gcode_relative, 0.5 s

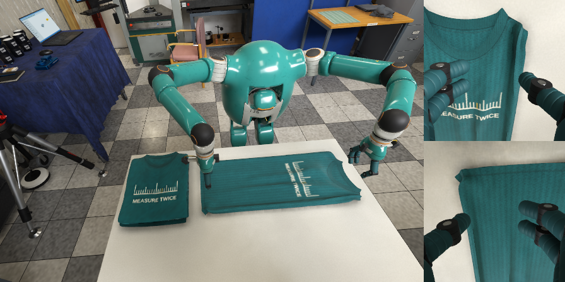R 542 -309 158, -1 0 -100, -100 0 1, 50, tips 0 -34 145, 12 33 147, -12 33 147. L 553 269 157, -1 1 -100, 100 -1 -1, 51, tips 0 35 145, 12 -33 146, -12 -34 147. Base. Camera 1003 -290 829, -70 1 -71, 7 100 -6

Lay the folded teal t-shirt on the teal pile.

T1 G91 G1 X-17.7 Y29.2 Z-7.6 A-0.3 B0.0 C-8.9 S59.9
T1 M100 (thumb) 0.0 -5.0 0.0
T1 M100 (index) 0.0 5.1 -0.1
T1 M100 (middle) 0.0 4.9 0.0
T2 G91 G1 X4.7 Y-30.1 Z-7.1 A0.0 B0.0 C-9.0 S58.9
T2 M100 (thumb) 0.0 4.0 -0.1
T2 M100 (index) 0.0 -3.9 0.1
T2 M100 (middle) 0.0 -3.9 0.1
